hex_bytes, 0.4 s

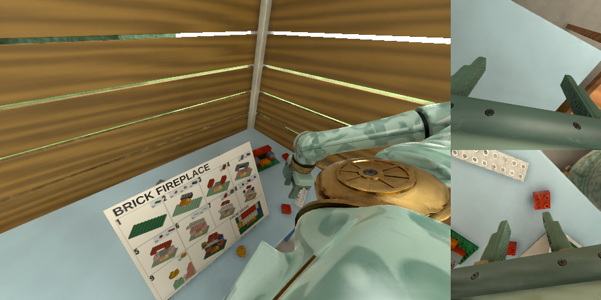R 240 470 334, 0 100 2, -4 1 -100, 48. L -382 299 -132, 0 100 0, -66 0 -75, 110. Base. Head -48 40. Camera 1309, 0 64 77, 100 0 0

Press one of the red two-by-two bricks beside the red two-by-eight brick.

813969A067E67FF913911800800800800800800000800800800800800
